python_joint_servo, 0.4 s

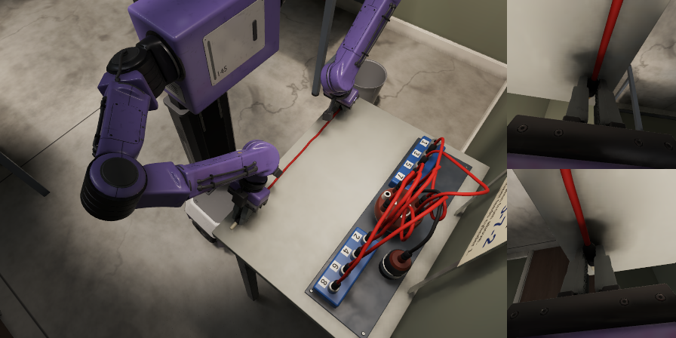R joints 104 46 49 129 41 102 -41, 354 -248 17, 2 -42 -91, 100 5 0, 14. L joints 120 34 32 133 59 82 -22, 327 254 17, -2 42 -91, -100 -6 0, 14. Torso joints 780. Base. Camera 645 -455 867, -37 34 -86, 73 69 -4
right.servo_j([1.810, 0.809, 0.853, 2.254, 0.712, 1.787, -0.711])
right.gripper.move(0.014)
left.servo_j([2.093, 0.597, 0.550, 2.315, 1.033, 1.435, -0.384])
left.gripper.move(0.014)
torso.move(0.780)
base.move(0.000, 0.000, 0.000)

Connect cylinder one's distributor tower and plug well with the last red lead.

right.servo_j([1.632, 0.970, 1.087, 2.293, 0.571, 1.939, -0.875])
right.gripper.move(0.000)
left.servo_j([2.151, 0.671, 0.542, 2.350, 1.051, 1.416, -0.431])
left.gripper.move(0.000)
torso.move(0.781)
